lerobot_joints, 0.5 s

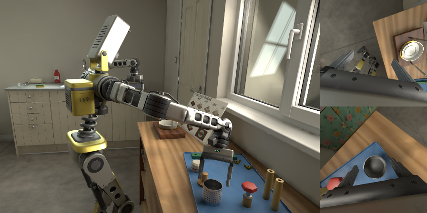R joints 68 90 -88 77 74 -92 -42, 240 -657 96, -43 -26 -86, -52 85 0, 91. L joints 119 59 -103 113 108 -95 89, 388 251 281, 0 0 -100, 59 -81 0, 110. Torso joints 426. Base. Camera -327 -1094 546, 56 79 -24, 82 -57 3
{"right_j1.pos": 67.8, "right_j2.pos": 89.9, "right_j3.pos": -88.0, "right_j4.pos": 77.3, "right_j5.pos": 73.8, "right_j6.pos": -92.5, "right_j7.pos": -41.7, "right_grip.pos": 83, "left_j1.pos": 119.0, "left_j2.pos": 59.2, "left_j3.pos": -103.3, "left_j4.pos": 113.1, "left_j5.pos": 107.8, "left_j6.pos": -95.0, "left_j7.pos": 88.9, "left_grip.pos": 100, "t1.pos": 425.6, "forward.pos": 0.0, "left.pos": 0.0, "turn_left.pos": 0.0}

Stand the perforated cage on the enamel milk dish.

{"right_j1.pos": 63.8, "right_j2.pos": 86.9, "right_j3.pos": -90.5, "right_j4.pos": 74.0, "right_j5.pos": 75.3, "right_j6.pos": -86.2, "right_j7.pos": -40.2, "right_grip.pos": 83, "left_j1.pos": 119.0, "left_j2.pos": 59.3, "left_j3.pos": -103.4, "left_j4.pos": 113.1, "left_j5.pos": 107.8, "left_j6.pos": -95.0, "left_j7.pos": 88.9, "left_grip.pos": 100, "t1.pos": 425.6, "forward.pos": 0.0, "left.pos": 0.0, "turn_left.pos": 0.0}
